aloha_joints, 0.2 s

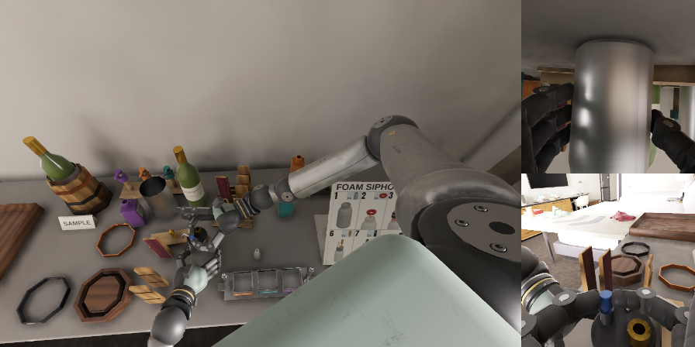R joints 65 48 -117 100 15 32 143, 442 -2 190, 2 99 -17, 100 -2 2, 7, tips 0 -15 129, 23 90 139, 0 10 130, -23 88 141. L joints 0 32 -61 105 19 -17 -71, 448 -19 66, 73 -56 -40, 61 79 1, 67, tips 0 45 145, 23 -38 146, 0 -39 146, -23 -37 146. Torso joints 837. Base. Head -30 50. Camera 120 -40 780, 56 -32 -77, -50 -87 0
[-0.003, 0.552, -1.066, 1.832, 0.330, -0.293, -1.234, 0.53, 0.000, 0.045, 0.145, 0.023, -0.038, 0.146, 0.000, -0.039, 0.146, -0.023, -0.037, 0.146, 1.143, 0.832, -2.050, 1.747, 0.253, 0.560, 2.496, 0.06, 0.000, -0.015, 0.129, 0.023, 0.090, 0.139, 0.000, 0.010, 0.130, -0.023, 0.088, 0.141, 0.837, 0.000, 0.000, 0.000, -0.524, 0.872]

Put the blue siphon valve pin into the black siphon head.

[-0.004, 0.552, -1.066, 1.830, 0.332, -0.291, -1.235, 0.41, 0.000, 0.014, 0.140, 0.023, -0.021, 0.143, 0.000, -0.022, 0.144, -0.023, -0.022, 0.144, 1.141, 0.828, -2.049, 1.746, 0.254, 0.558, 2.496, 0.00, 0.000, -0.013, 0.129, 0.023, 0.091, 0.139, 0.000, 0.006, 0.128, -0.023, 0.090, 0.139, 0.837, 0.000, 0.000, 0.000, -0.524, 0.872]
